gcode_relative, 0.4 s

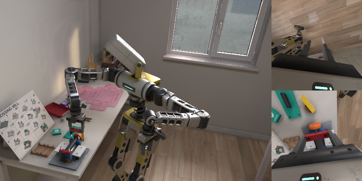R 438 -129 147, -1 0 -100, -51 86 0, 73. L 331 370 229, 0 -2 -100, 100 0 0, 40. Base. Camera 1121 989 1072, -66 -61 -44, -70 72 6

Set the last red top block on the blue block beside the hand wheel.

T1 G91 G1 X18.5 Y5.3 Z-6.1 A0.0 B-0.2 C-0.2 S61.9
